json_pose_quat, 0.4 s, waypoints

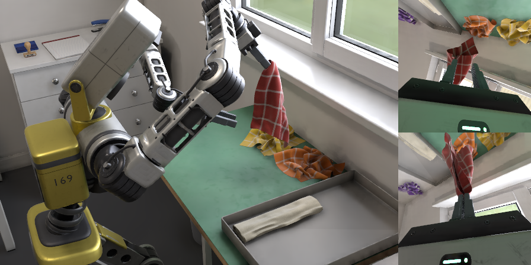R 523 -53 382, 57 -23 -79, 38 93 0, 2. L 444 -4 199, 82 -45 -35, 44 89 -10, 34. Base. Camera -143 -1078 875, 35 79 -50, 90 -43 -5
{"right": {"position": [0.523, -0.053, 0.382], "rotation": [0.320, 0.181, 0.928, -0.061], "gripper": 0.002}, "left": {"position": [0.444, -0.004, 0.199], "rotation": [0.542, 0.158, 0.808, -0.170], "gripper": 0.034}, "base": [0.000, 0.000, 0.000]}

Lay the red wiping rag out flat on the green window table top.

{"right": {"position": [0.522, -0.053, 0.382], "gripper": 0.000}, "left": {"position": [0.444, -0.012, 0.198], "rotation": [0.559, 0.177, 0.800, -0.127]}}
